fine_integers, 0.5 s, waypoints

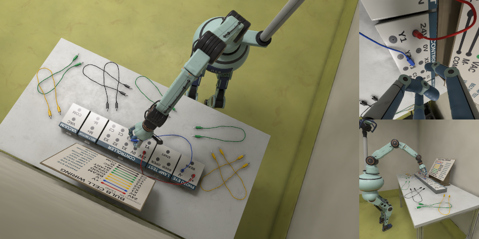R 548 -407 122, 22 -34 -91, 44 -80 41, 33, tips 0 28 103, 19 11 147, -20 12 147. Base. Camera 881 -323 1531, -31 8 -95, -9 99 11
54810,-40741,12194,26447,6941,1815,3273,0,2815,10263,1909,1116,14663,-1966,1162,14685,0,0,0

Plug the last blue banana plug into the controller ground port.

54651,-40773,9352,25464,-857,-378,3264,0,2810,10265,1929,1135,14673,-1994,1095,14629,18,8,4
